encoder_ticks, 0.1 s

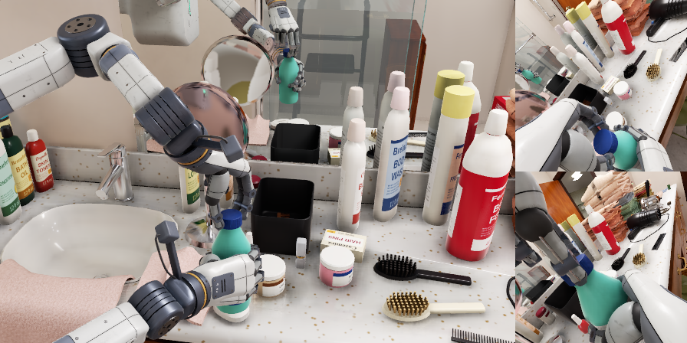R joints 51 -9 -71 54 -113 13 -127, 478 291 156, -20 91 -37, 98 22 1, 33, tips 15 25 122, 21 84 127, 5 63 125, -13 76 121, -27 82 108. L joints 116 50 -116 104 72 -91 112, 483 269 250, 1 -6 -100, -50 -87 5, 30, tips 14 -24 124, 25 -69 126, 7 -68 125, -10 -41 57, -21 -41 52. Torso joints 628. Camera 634 -405 716, -13 86 -49, 99 15 0
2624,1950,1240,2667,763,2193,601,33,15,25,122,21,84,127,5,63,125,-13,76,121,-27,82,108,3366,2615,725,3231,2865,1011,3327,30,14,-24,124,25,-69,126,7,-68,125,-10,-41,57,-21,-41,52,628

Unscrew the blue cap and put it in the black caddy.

2625,1949,1241,2666,762,2199,604,19,18,55,113,21,75,129,5,48,118,-13,75,121,-27,76,109,3343,2524,731,3112,2960,906,3505,15,18,-41,120,22,-58,123,6,-59,122,-10,-41,57,-21,-41,52,628
